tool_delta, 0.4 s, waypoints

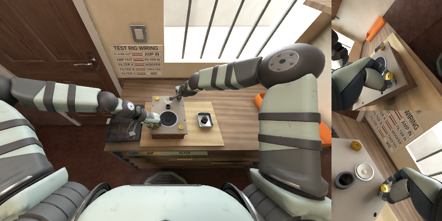R 76 512 447, 0 100 1, -20 -1 98, 10, tips 11 23 104, 13 54 105, 5 37 58, -8 34 52. L -56 514 253, -1 100 0, -97 -1 -26, 9, tips 16 -26 104, 12 -57 105, 5 -37 56, -8 -34 50. Base. Head 0 55. Camera 636, 0 82 57, 100 0 0

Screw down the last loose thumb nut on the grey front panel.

R500500500500501532490t504509498i501491497m500500496r500501497 L500500499500500532491t497487496i502513497m500500498r500499498 B500500500
